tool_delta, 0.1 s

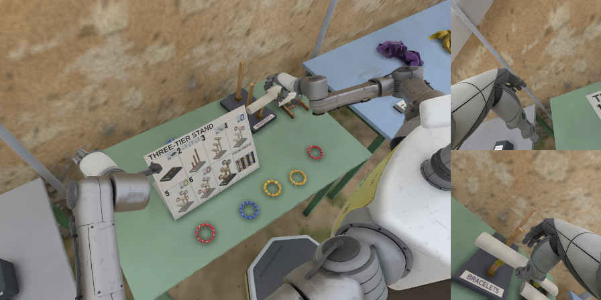R 242 853 877, -21 94 26, -61 -33 72, 56, tips 13 15 134, 25 86 136, 7 87 135, -11 87 131. L -300 662 364, -29 93 24, 71 37 -60, 104, tips 9 10 133, 25 -112 135, 6 -113 135, -11 -113 131. Base. Camera 1038, 3 83 56, 100 -4 0

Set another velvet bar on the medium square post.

R457488500499499503501t499500500i500501500m500499500r500500500 L500500500500500500500 B500500500
